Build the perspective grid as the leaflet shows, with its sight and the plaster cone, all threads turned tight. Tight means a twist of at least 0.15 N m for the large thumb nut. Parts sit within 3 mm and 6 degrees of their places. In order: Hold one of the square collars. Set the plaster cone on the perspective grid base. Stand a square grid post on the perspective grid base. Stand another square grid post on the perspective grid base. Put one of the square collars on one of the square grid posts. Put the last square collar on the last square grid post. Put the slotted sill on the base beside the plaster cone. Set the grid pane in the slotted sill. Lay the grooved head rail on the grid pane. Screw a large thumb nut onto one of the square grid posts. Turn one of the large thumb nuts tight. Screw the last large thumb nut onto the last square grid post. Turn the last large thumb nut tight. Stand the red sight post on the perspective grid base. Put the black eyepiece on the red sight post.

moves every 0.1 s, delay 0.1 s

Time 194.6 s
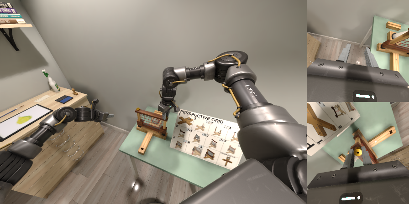C539 R522631367500600500422500437023e576539351 L422639381527570567593500463043e385593276 E477539

R500500500500544501500
R500500500500523501500
hold
hold
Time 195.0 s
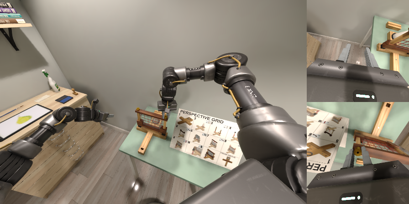C539 R522631367500600500401500489023e577541351 L422639381527570567593500463043e385593276 E477539

R500500500500500500510
R500500500500500501508
hold
hold
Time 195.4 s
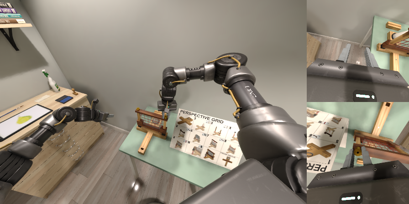C539 R522631367500600500400500491028e577541351 L422639381527570567593500463043e385593276 E477539

R500500499500498500500
R499500499500492500500e496496500
R499500500500482500500
R500499500500467500500
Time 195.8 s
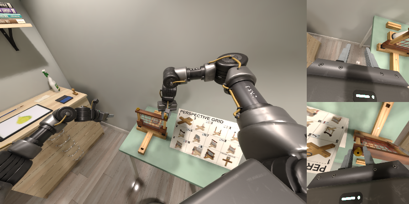C539 R522631367499600500401499487031e577541351 L422639381527570567593500463043e385593276 E477539

R501500500500454500500
R501500500500447499500e496492499
R500500500500445499500
R499499500500445500500
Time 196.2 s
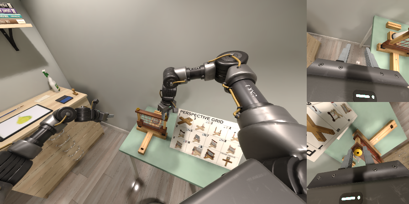C539 R522631367500600500425500433031e576539351 L422640381527570567593500463043e385593276 E477539

R500500499500445500500e499490498
R500500500501445500500
R500499500501445500500
R500500500500446500500
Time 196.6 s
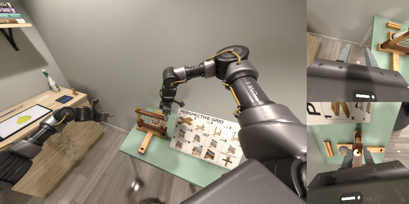C539 R522631367500600500485500401031e575535350 L422639381527570567593500463043e385593276 E477539

R500500499500445500500
R500500500500445500500
R500500500500444500500
R500499500500446500500
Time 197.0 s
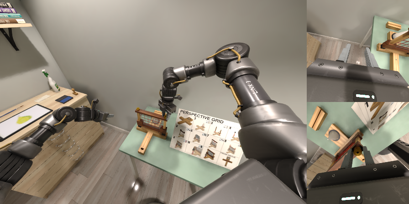C539 R522631367499600500560500420031e574533350 L422639381527570567593500463043e385593276 E477539

R500499499501445500500e502504501
R500500499501445500500
R501501500500445500500
R501500500500445500500e498500500
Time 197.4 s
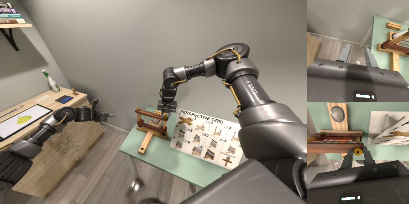C539 R522631367499600500600501496031e574533350 L422639381527570567593500463043e385593276 E477539

R499499500500445500500
R500500500500445500500
R500500500501445500500e501502500
R500500500501445500500
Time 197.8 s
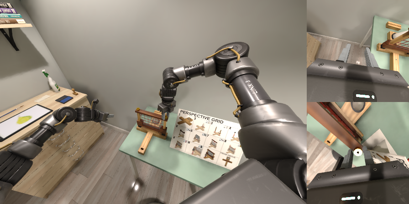C539 R522631367500600500573501569031e573532350 L422640381527570567593500463043e385593276 E477539

R500500500500445500500
R500499500500445500500e499498500
R500499500500445500500e502504501
R500500499500445500500
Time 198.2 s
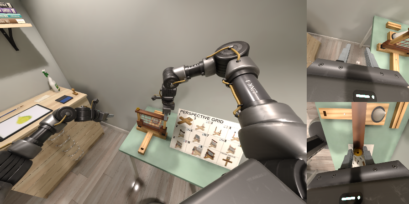C539 R522631367500600500503500600031e573532350 L422639381527570567593500463043e385593276 E477539

R500500500500445500500
R500500500500445500500e500501500
R500500500500444500500
R500500500500445500500
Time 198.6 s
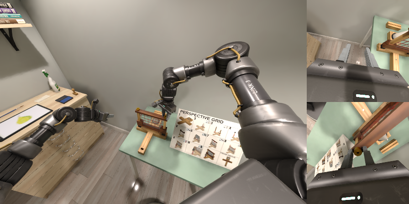C539 R522631367499600500431500572031e573532350 L422639381527570567593500463043e385593276 E477539

R500499500501449500500e493485497
R501499499501467500500
R500499499500487500500
R500500500
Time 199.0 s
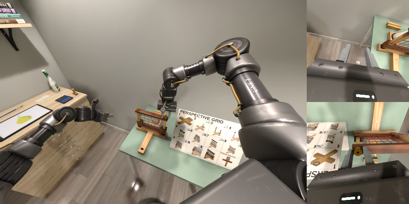C539 R522631367499600501401499513031e572529349 L422639381527570567593500463043e385593276 E477539

hold
R501500500500500500500
R500500500500500500469
hold
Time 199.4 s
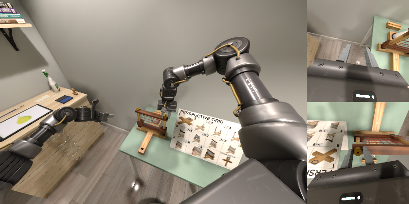C539 R522631367499600500401499511031e572529349 L422639381527570567593500463043e385593276 E477539

R500500499
hold
hold
hold
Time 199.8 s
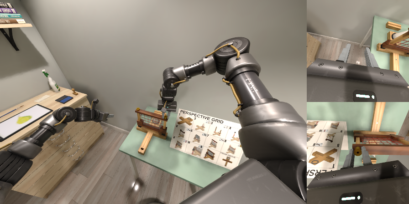C539 R522631367499600500401499512023e572529349 L422639381527570567593500463043e385593276 E477539

R500500500500504500500e498497499
R500501500500512500500
R500501500500525500500
R500501500500540500500e505515504
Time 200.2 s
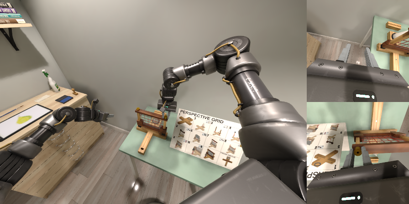C539 R522631367499600500403499523023e572528349 L422639381527570567593500463043e385593276 E477539

R500501500499551500500
R500501500499555500500
R500501499500555500500
R500501499500554500500
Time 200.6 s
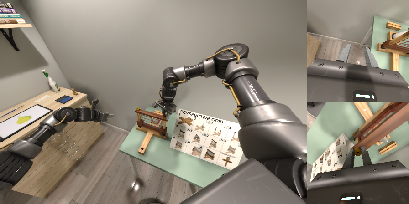C539 R522631367500600500441500581023e574534350 L422640381527570567593500463043e385593276 E477539

R500501499500556500500
R500501500500555501500e502507501
R500501500500555501500
R500501500500555500500e501505501
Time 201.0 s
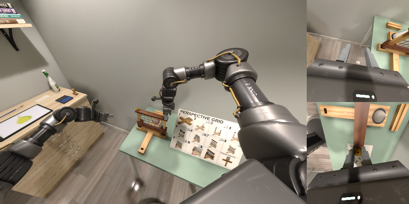C539 R522631367500600500516500599023e575537351 L422640381527570567593500463043e385593276 E477539

R500501500499555500500
R500501500499555500500
R500501499500555500500e502507501
R500501499500555500500e501501500
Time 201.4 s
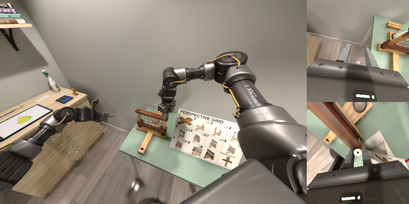C539 R522631367500600500581500558023e576540351 L422640381527570567593500463043e385593276 E477539

R500501500500555501500
R500501500499555501500e501496499
R500501500499554501500
R500500500499554500500e500500500
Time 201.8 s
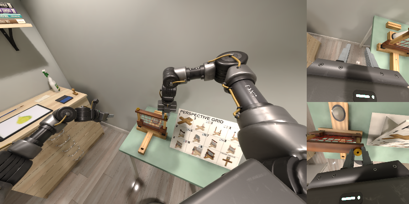C539 R522631367500600500599500483022e576540351 L422639381527570567593500463043e385593276 E477539

R500500500500555500500e500500500
R500500500500556500500e500495499
R500500499500555500500
R500500500500555500500
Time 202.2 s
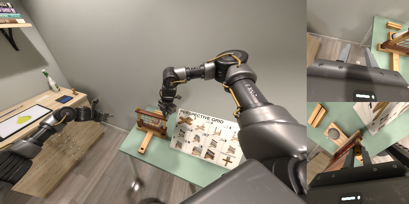C539 R522631367500600500558500418022e576538351 L422639381527570567593500463043e385593276 E477539

R500500500500555500500e501498500
R500500500500555501500e499494499
R500500499500554500500
R500500500500554500500
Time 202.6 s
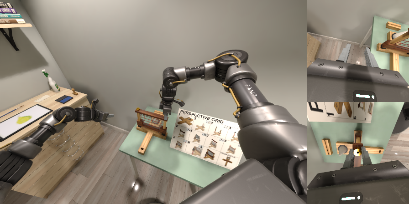C539 R522631367500600500483500401022e576538351 L422639381527570567593500463043e385593276 E477539

R500500500499555501500e500499500
R500500500499555501500
R500500499500554500500e501500500
R500500499500555500500
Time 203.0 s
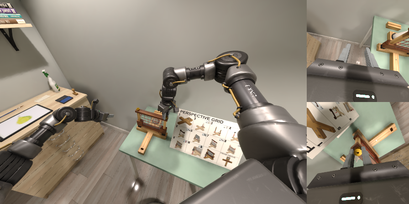C539 R522631367500600500418500443022e576539351 L422639381527570567593500463043e385593276 E477539

R500500500499543500500
R500500500499522501500
hold
R500500499500501500500
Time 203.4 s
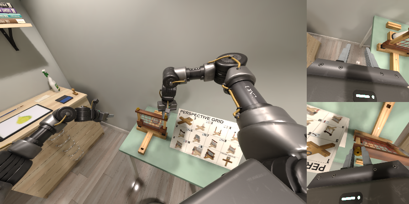C539 R522631367500600500401500488022e577541351 L422639381527570567593500463043e385593276 E477539

hold
hold
R500500500500500500510
R500500500500500500509
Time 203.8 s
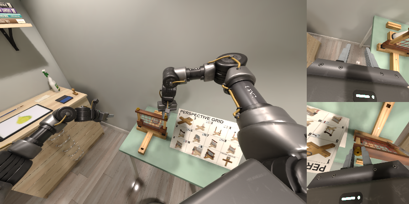C539 R522631367500600500401500488022e577541351 L422639381527570567593500463043e385593276 E477539

hold
hold
R500500500500499500500
R500500500500492500500
R500500500500482500500
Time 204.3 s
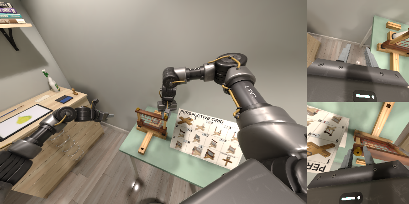C539 R522631367500600500401500488031e577541351 L422639381527570567593500463043e385593276 E477539

R500499500500467500500e500493499
R500499500500453500500
R499500499500447500500
R500500499500445500500e498493499
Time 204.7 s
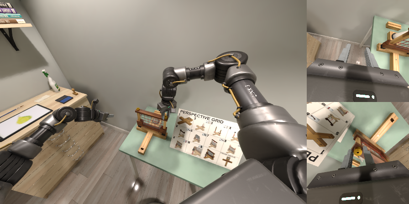C539 R522631367500600500416500446031e576539351 L422639381527570567593500463043e385593276 E477539

R500500500500445500500
R500500500500445500500
R500500500500446500500e498490498
R500499500500445500500
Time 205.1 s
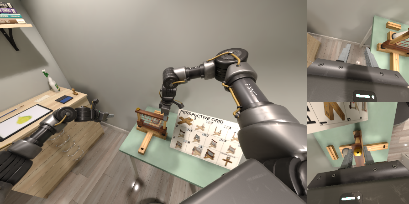C539 R522631367500600500479500402031e575537351 L422639381527570567593500463043e385593276 E477539

R500499500501444500500
R500500499500445500500
R500500500500445500500
R500500500500446500500e500500500
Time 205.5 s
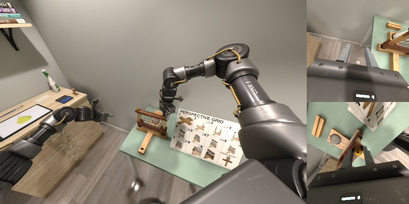C539 R522631367500600500555500417031e574533350 L422639381527570567593500463043e385593276 E477539

R500500500501445500500
R500500500501446500500
R500500500500446500500e502500500
R500499499500446500500
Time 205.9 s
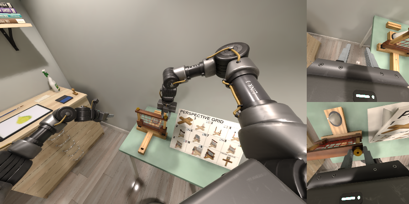C539 R522631367500600500598500480031e574532350 L422639381527570567593500463043e385593276 E477539

R500500500500444500500
R500500500500444500500e501500500
R500500500500445500500
R500500500501445500500
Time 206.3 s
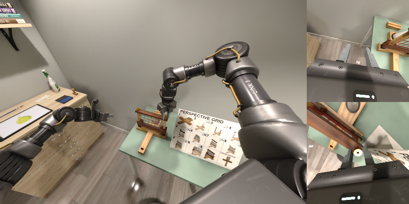C539 R522631367499600500583501555031e573532350 L422639381527570567593500463043e385593276 E477539

R500499500501445500500e500504501
R500499499500445500500
R500500500500445500500
R501501500500445500500e498500500
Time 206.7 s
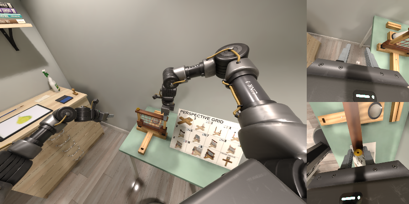C539 R522631367500600500529500596031e574533350 L422639381527570567593500463043e385593276 E477539

R500500499500444500500
R500500499500444500500
R500499500501445500500
R500499500500446500500
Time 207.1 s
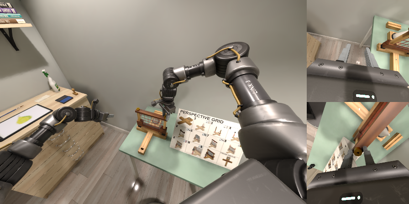C539 R522631367499600500444500583031e573532350 L422639381527570567593500463043e385593276 E477539

R500500500500454500500
R500500500500462500500
R500500500500467500500e491486497
R500500500500476500500e486479495
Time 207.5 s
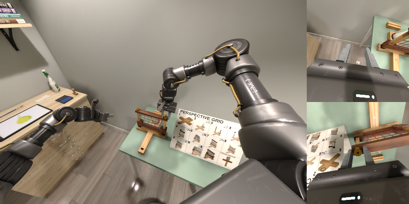C539 R522631367499600500405499530031e572530349 L422639381527570567593500463043e385593276 E477539

R500499500500489500500
hold
R500500500500500500500
hold
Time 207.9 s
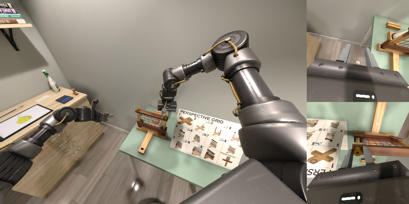C539 R522631367500600500400500508031e569525348 L422640381527570567593500463043e385593276 E477539

hold
R500499499500500500469
hold
hold
